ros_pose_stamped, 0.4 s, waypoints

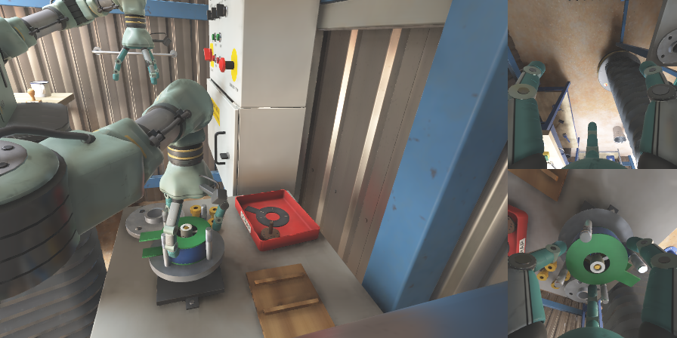R 374 -365 121, 0 0 -100, -96 28 0, 101, tips 0 -51 146, 55 32 147, -53 31 147. L 439 221 329, 0 0 -100, 21 -98 0, 142, tips 0 82 147, 71 -41 147, -71 -41 147. Base. Camera 235 -782 462, 51 74 -43, 84 -54 5
right_pose: {position: {x: 0.3744, y: -0.3653, z: 0.1205}, orientation: {x: -0.601, y: 0.800, z: 0.002, w: 0.001}}
right_gripper: {position: 0.1011}
right_thumb: {thumb_x: 0.0000, thumb_y: -0.0511, thumb_z: 0.1464}
right_index: {index_x: 0.0547, index_y: 0.0318, index_z: 0.1465}
right_middle: {middle_x: -0.0529, middle_y: 0.0307, middle_z: 0.1470}
left_pose: {position: {x: 0.4385, y: 0.2206, z: 0.3291}, orientation: {x: 0.994, y: 0.106, z: 0.000, w: 0.000}}
left_gripper: {position: 0.1421}
left_thumb: {thumb_x: 0.0000, thumb_y: 0.0820, thumb_z: 0.1466}
left_index: {index_x: 0.0711, index_y: -0.0410, index_z: 0.1465}
left_middle: {middle_x: -0.0711, middle_y: -0.0410, middle_z: 0.1465}
base: {forward: 0.0000, left: 0.0000, turn_left: 0.000}

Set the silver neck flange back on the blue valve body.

right_pose: {position: {x: 0.3743, y: -0.3661, z: 0.1213}, orientation: {x: -0.598, y: 0.802, z: 0.002, w: 0.001}}
right_gripper: {position: 0.1104}
right_thumb: {thumb_x: 0.0000, thumb_y: -0.0629, thumb_z: 0.1464}
right_index: {index_x: 0.0554, index_y: 0.0316, index_z: 0.1466}
right_middle: {middle_x: -0.0560, middle_y: 0.0326, middle_z: 0.1469}
left_pose: {position: {x: 0.4390, y: 0.2204, z: 0.3289}, orientation: {x: 0.995, y: 0.102, z: 0.000, w: 0.001}}
base: {forward: -0.0001, left: 0.0000, turn_left: 0.000}
